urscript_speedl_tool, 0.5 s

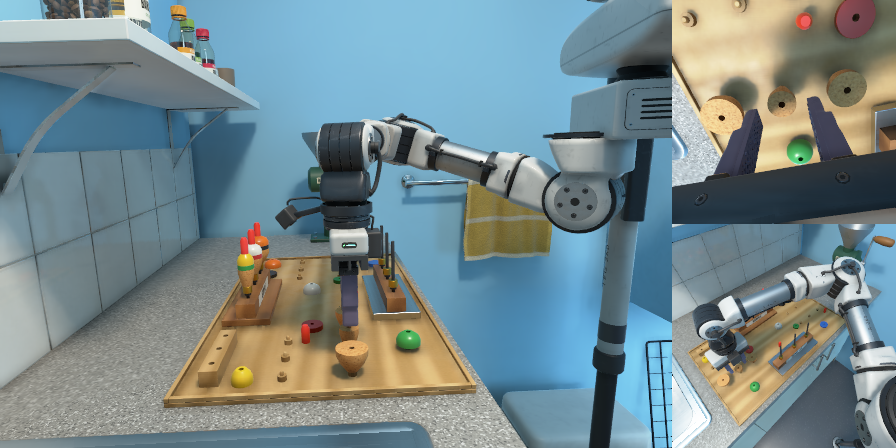R 11 230 565, 0 100 0, -2 0 100, 42. Base. Camera 299, -1 19 98, 100 3 0

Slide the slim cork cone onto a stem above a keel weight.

speedl(in_tool([0.001, -0.003, 0.009, 0.00, 0.00, 0.00]), a=5)
rq_move(157)
set_base([0.000, 0.000, 0.000])
